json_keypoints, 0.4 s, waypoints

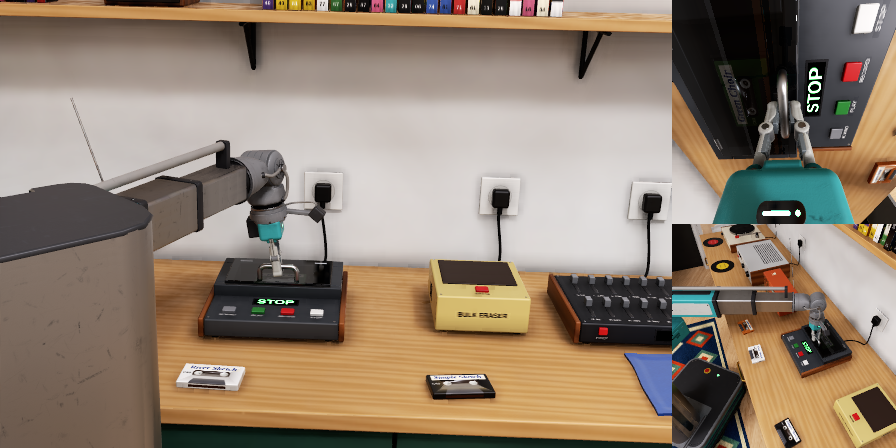R 310 -705 92, -11 -11 -99, -71 71 0, 9. Camera -867 256 663, 69 -65 -30, -68 -73 2
{"arm": {"points": [323.4, -692.0, 210.2, 320.6, -715.4, 91.7, 300.0, -694.8, 91.6]}}

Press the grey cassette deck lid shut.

{"arm": {"points": [336.1, -679.7, 212.8, 337.2, -731.7, 98.2, 283.8, -678.3, 98.4]}}
